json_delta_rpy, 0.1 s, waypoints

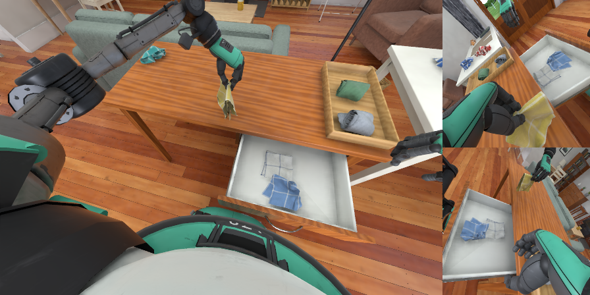R 357 -375 934, -1 -3 -100, 48 88 -3, 45, tips 15 16 125, 21 77 126, 4 77 126, -12 78 122, -27 80 110. L 545 112 935, 0 -1 -100, 0 100 -1, 0, tips 18 -39 124, 21 -53 126, 4 -44 124, -13 -47 122, -28 -49 109. Base. Head 15 54. Camera 122 18 1276, 46 15 -87, 26 -97 -3

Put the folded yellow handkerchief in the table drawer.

{"right": {"position": {"x": 0.0, "y": 0.7, "z": 0.0}, "rotation": {"roll": 0.5, "pitch": -0.1, "yaw": 0.1}, "grip": 0.48, "thumb": {"thumb_x": -0.1, "thumb_y": -0.7, "thumb_z": -0.2}, "little": {"little_x": 0.0, "little_y": 0.1, "little_z": 0.0}}, "left": {"position": {"x": 0.2, "y": 0.7, "z": 0.3}, "thumb": {"thumb_x": -0.9, "thumb_y": -20.1, "thumb_z": -8.1}, "index": {"index_x": -1.5, "index_y": 14.0, "index_z": -5.8}, "middle": {"middle_x": 0.5, "middle_y": 4.8, "middle_z": -3.2}, "ring": {"ring_x": 0.0, "ring_y": -1.0, "ring_z": 0.0}, "little": {"little_x": 0.0, "little_y": -0.7, "little_z": 0.0}}, "base": {"forward": -0.1, "left": -45.2, "turn_left": 0.0}, "head": {"pan": -0.8, "tilt": 0.1}}
